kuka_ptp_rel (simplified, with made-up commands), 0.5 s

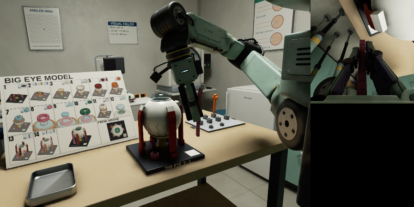R joints 20 112 -58 126 -43 111 44, 402 184 148, -6 -25 -97, 96 -27 1, 13. Torso joints 581. Base. Camera -59 412 282, 95 -25 -20, -26 -96 -4

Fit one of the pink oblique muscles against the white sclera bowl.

PTP_REL {A1 -19.57, A2 0.10, A3 -8.35, A4 -4.59, A5 -14.19, A6 1.65, A7 -36.63}
GRIP(7.4)
